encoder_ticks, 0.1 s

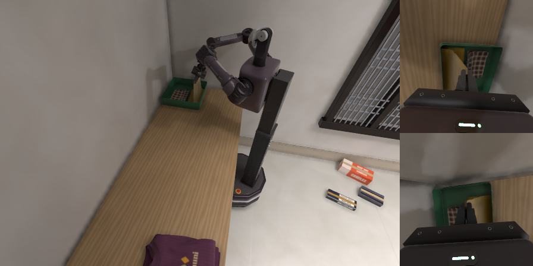R joints 114 43 -122 88 -65 -7 27, 635 -306 252, 42 -17 -89, -88 -31 -35, 3. L joints 119 -9 -120 79 -65 13 107, 552 -70 260, 35 7 -93, 88 31 36, 3. Torso joints 767. Base. Camera -242 1184 1145, 36 -61 -70, -85 -52 2
3345,2537,665,3048,1311,1971,2358,3,3402,1943,685,2943,1309,2201,3264,3,767,0,0,2048

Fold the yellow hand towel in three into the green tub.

3325,2506,662,3008,1321,1977,2352,0,3386,1941,669,2916,1322,2206,3243,0,766,0,0,2048
